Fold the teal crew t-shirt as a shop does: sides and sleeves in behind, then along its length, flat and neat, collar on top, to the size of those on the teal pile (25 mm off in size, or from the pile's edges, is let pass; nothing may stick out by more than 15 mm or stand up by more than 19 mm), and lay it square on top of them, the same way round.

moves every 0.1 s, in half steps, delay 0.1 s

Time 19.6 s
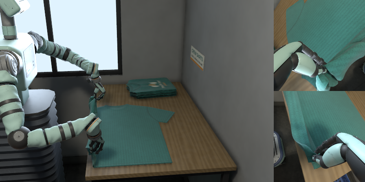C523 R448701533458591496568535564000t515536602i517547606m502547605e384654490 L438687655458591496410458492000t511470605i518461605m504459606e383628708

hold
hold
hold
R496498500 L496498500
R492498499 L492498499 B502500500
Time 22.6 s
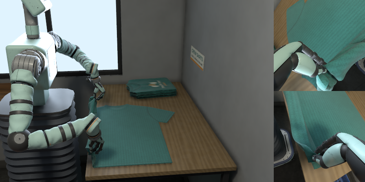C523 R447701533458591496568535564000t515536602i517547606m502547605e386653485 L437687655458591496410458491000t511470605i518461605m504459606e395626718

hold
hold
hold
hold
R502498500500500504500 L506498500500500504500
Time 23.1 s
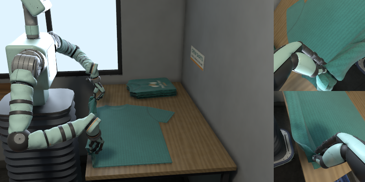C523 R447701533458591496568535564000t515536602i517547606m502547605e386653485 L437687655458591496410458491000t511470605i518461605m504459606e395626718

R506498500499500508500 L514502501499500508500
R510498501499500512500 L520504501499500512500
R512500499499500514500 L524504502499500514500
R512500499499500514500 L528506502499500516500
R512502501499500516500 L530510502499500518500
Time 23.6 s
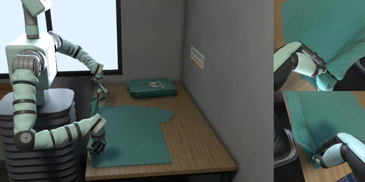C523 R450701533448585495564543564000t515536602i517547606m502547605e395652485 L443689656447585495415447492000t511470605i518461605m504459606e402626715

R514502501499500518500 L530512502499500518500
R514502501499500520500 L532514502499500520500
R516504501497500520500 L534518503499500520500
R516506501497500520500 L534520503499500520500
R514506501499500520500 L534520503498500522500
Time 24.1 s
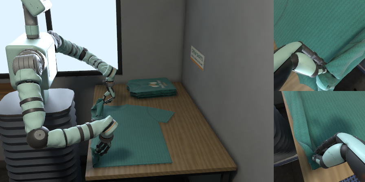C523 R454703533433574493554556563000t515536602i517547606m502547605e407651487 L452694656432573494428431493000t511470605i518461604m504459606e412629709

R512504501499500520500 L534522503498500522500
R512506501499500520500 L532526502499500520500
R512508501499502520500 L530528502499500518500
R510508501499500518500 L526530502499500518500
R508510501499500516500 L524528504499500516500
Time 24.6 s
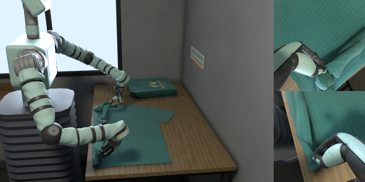C523 R457705533420559493543566562000t515536602i517547606m502546605e418649491 L460701657418557492444418495000t511470605i518461604m504459606e423633697

R508512501497500516500 L520528501499500512500
R510510501497500512500 L516526501499500510500
R510512501499500508500 L512524501
R506514502 L508522501
R502508502 L502512502
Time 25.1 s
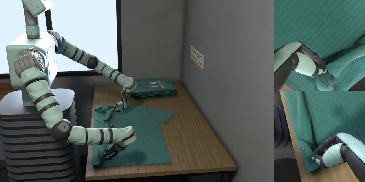C523 R460709534414550492535571561000t515535602i517547606m502546605e425649497 L465709658413549491451413495000t511470605i518461604m504459605e429636687

hold
hold
hold
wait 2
R498498500 L502498500
L506500500
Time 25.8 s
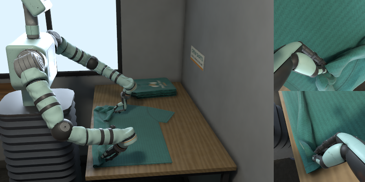C523 R460709534414550492536571561000t515535602i517547606m502546605e425649497 L465709658414550492450413495000t511470605i518461604m504459606e429636686

R498498500 L510500503
R498500500 L512500503
L514502503
L512502505
R498498500 L510502503
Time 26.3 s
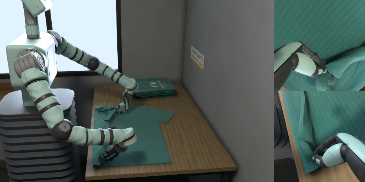C523 R460710534414550492536571561000t515535602i517547606m502546605e425650498 L469711658414550491450413495000t511470605i518461604m504459606e432636682

L508500501
R498498500 L504498502
hold
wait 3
R498498502
R496496502e499506508
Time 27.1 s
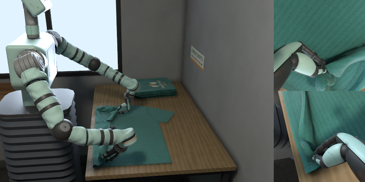C523 R460710534414550492536571561000t515535602i517547606m502546605e425650498 L470711659414550492450413495000t511470605i518461604m504459606e433636680

L496498502
hold
R498498500
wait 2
Rt502526486i499478489m502490495 Lt507465481i497519488m501510493
Rt500507496i500493496m502501498 L498496500t504485493i499500498m500497498
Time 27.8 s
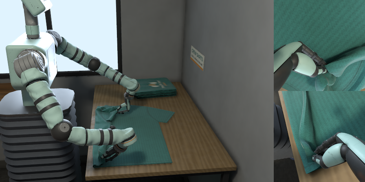C523 R460710534414550492536571561000t515535602i517547606m502546605e425650498 L470711659414550492450413495000t511470605i518461604m504459606e432636680

Rt498489502i500508500m501511500 Lt502506499i500484501m500487500
Rt498483502i500512500m501513500 Lt502512500i500482501m501484500
Rt498481502i500514500m500512500 Lt502516501i500481500m501483500
Rt499489501i500508500m500506500 Lt501511501i500489500m500490500
Rt500496500i500502500m500502500 Lt500504500i500496500m500491501
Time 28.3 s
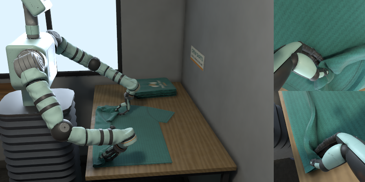C523 R460710534414550492536571561027t513520604i517559605m503559605e425650498 L470711659414550492450413495024t513480604i518441605m504446604e432636680

Rm500501501 Li500501500m500491501
Rt500501500 Lt500499500m500491502
Li500501500m500491502
Lm500490502
Lm500489502
hold
Lm500488502
hold
Lm500487502
hold
Lm500487502
Lm500486502
hold
Lm500486502
L500502502m500486502
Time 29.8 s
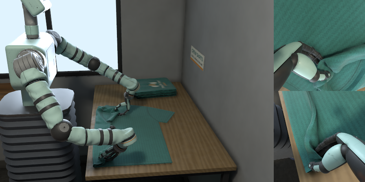C523 R460710534414550492536571561028t513519604i517560605m504559605e425650499 L470711659414551492450414495027t513481604i518440605m504442605e433636680

R510492503500500496500 L510496503500500496500
R522486504501500490500 L524488504501502490500m500485502
R532480504501500482500 L534480505501502484500
R538474505502500478500 L538474505501500480500m500492501
R536470503500502476500 L534470505502500476500m500498500
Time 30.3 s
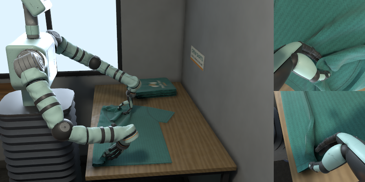C523 R467707534420560493544565562028t513519604i517560605m504560605e426649498 L478707660420560493440420494034t513481604i518440605m504429607e434633682

R534468503498506472500 L528466504502500474500m500509499
R532468504496508470500m500499500 L522464504502500472500m500511498
R528468502496508472500 L520464501500500470500m500510498
R526466502496508472500 L516466501500500470500m500505499
R524468504496508472500 L512468503502498472500
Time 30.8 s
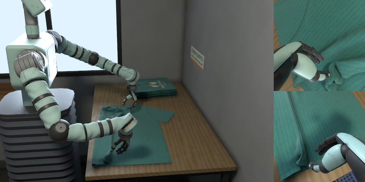C523 R477699535439579495564552556028t513519604i517560605m504559605e423648493 L485699660439579495421439493029t513481604i518440605m504439605e429630693

R518472503496508474500 L508470501502498476500
R512474501498508478500 L504472500502500478500
R508476501497506482500 L500478500501500480500
R504480500497506484500e486508499 L498482500501500484500
R500488500499504490500 L498488500501500492500
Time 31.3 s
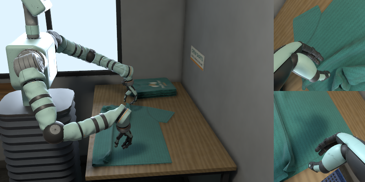C523 R481693536457590496577539550028t513519604i517560605m504559605e418649491 L487693661457590496410457491028t513481604i518440605m504440605e424628700

hold
L498498500500500500500
hold
hold
hold
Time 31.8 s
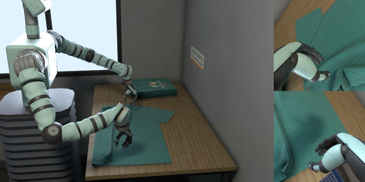C523 R481693536458591496578538550028t513519604i517560605m504559605e418649491 L487693661458591496410457491028t513481604i518440605m504440605e423628700

R498496500 L482498505
L465498509
L455498511
L449498512
L443502514
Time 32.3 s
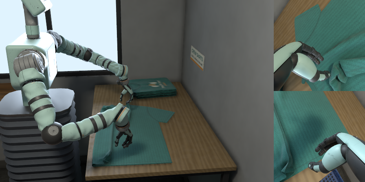C523 R481693536458591496578538550028t513519604i517560605m504559605e418649491 L478693663458591496410458491028t513481604i518440605m504440605e417627706

L439504514
L435506513
L433506511
L433508509
L433512509
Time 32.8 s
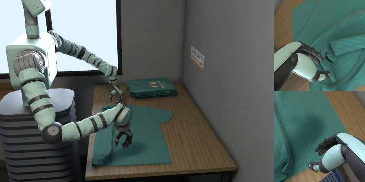C523 R481693536458591496578538550028t513519604i517560605m504559605e418649491 L463695666458591496410458491028t513481604i518440605m504440605e407626713

L435514507
L438518503
L440526502
L446534502
L460536501
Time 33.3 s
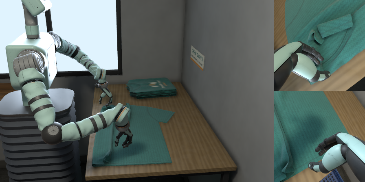C523 R481693536458591496578538550028t513519604i517560605m504559605e418649491 L444702667458591496410458491028t513481604i518440605m504440605e393627718

L474536500
L486536499
L494530500
L498516500
L498504500
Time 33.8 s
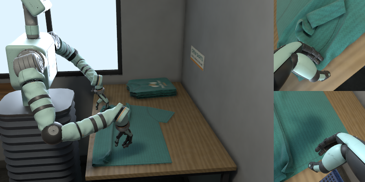C523 R481693536458591496578538550028t513519604i517560605m504559605e418649491 L441711667457590496410457491028t513481604i518440605m504440605e391631716

hold
hold
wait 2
L500496500
L502496498
hold
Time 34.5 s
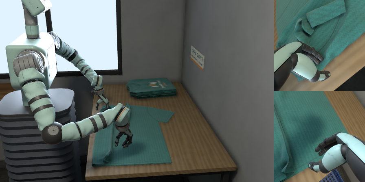C523 R481693536458591496578538550028t513519604i517560605m504559605e418649491 L441711667458590496410457491028t513481604i518440605m504440605e391631716

L498498500
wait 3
L498500500
L498502500
L498502498
L498502498
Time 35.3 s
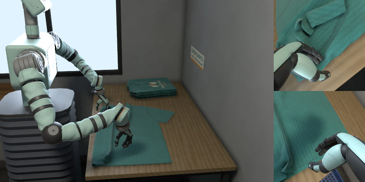C523 R481693536458591496578538550028t513519604i517560605m504559605e418649491 L441712667457590496410457491028t513481604i518440605m504440605e391632716

hold
L500500500
hold
L498498500
hold
L498500500
Li500499500
L494500500
L490500499
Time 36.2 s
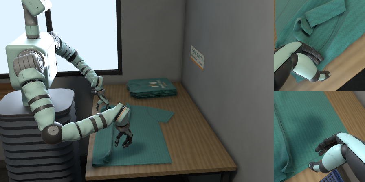C523 R481693536458591496578538550028t513519604i517560605m504559605e418649491 L441713667458591496410458491027t513481604i518441605m504441605e391632715

L486500499
L482500499i500498501
L480500499
L478500498
L478500498
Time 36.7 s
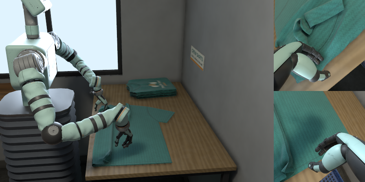C523 R481693536458591496578538550028t513519604i517560605m504559605e418649491 L438713667458591496410458492028t513481604i518441605m504441605e388632716

L478500498
L478500498m499499501
L482500501
L484500501i500499500
L486502499
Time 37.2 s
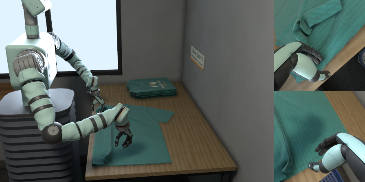C523 R481693536458591496578538550028t513519604i517560605m504559605e418649491 L433713666458591496410458492028t513481604i518440606m503440606e386631717

L490502499
Lm501500500
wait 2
Lm500499500
Lm500499499
R496498502 L496496500
R488498501 L496486500
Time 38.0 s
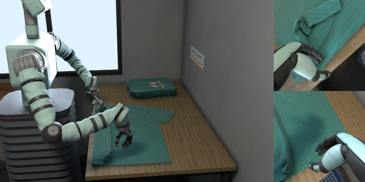C523 R481693536458591496578538550028t513519604i517560605m504559605e418649491 L432713666458591496410458491028t513481604i518440605m503440605e385631717

R480498501 L496478500
R476498500 L496472500i500501500m500501501
R472500500 L500470500500500498500
R470500500 L504474498500500494500
R468502502 L510478499501500488500
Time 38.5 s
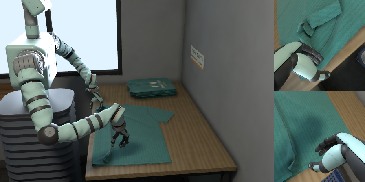C523 R475693536458591496578538550028t513519604i517560605m504559605e413650488 L432707666459591496409459491028t513481604i518440606m503440606e385628719

R466504501 L522480496501500486500
R464506499 L534482495501500484500
R464506499 L543482493501500482500
R464506499 L545486493501500482500
R464508497e468508496 L542490495501500482500
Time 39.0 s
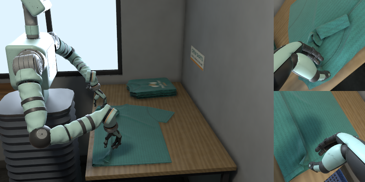C523 R466695536458591496578538550028t513519604i517560605m504559605e405651486 L442702665472596497404472491028t513481604i518441606m503441606e386629718

R464510497e466508497 L540492495501500482500
R466510497e470504498 L534496495501500482500
R468512498 L531498494501500482500
R472516498 L528498496501500484500
R474516498 L526498496501500486500
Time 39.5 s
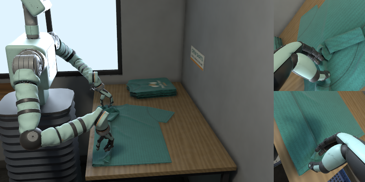C523 R457699536458591496578538550028t513519604i517560605m504559605e396652485 L453702664488599499401488491028t513481604i518441606m503441606e387633715

R476514496 L522500496501500486500
R480514499 L518502497501500488500
R484512499 L516502497501500490500
R488508499 L510500499503500492500
L504498500
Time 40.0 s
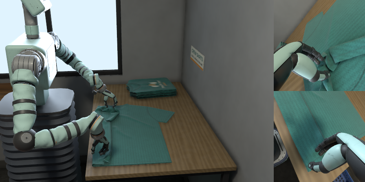C523 R452703535458591496578538550028t513519604i517560605m504559605e391653485 L459703663499600500400499491028t513481604i518441606m503441606e387636713

L500498500
R498498500
hold
R498500498 L498500500
R498504498 L500506500
R498508498 L500514498
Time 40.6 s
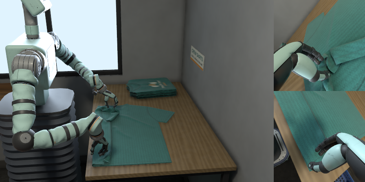C523 R452704535458591496578538550028t513519604i517560605m504559605e391653485 L459703663500600500400500491028t513481604i518441606m503441606e387637713

R500510496 L500520498
R500512496 L500522500
R500514496 L500524500
R500514496 L500522500
R500512498 L500518500
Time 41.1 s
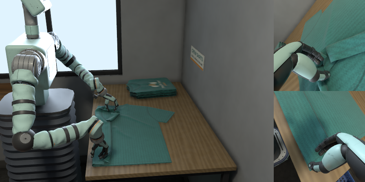C523 R452708534458590496578539550028t513519604i517560605m504559605e391654486 L460709663500600500400500491028t513481604i518441606m503441606e387640711

R498508498 L500512500
L500506500
hold
hold
L498496500
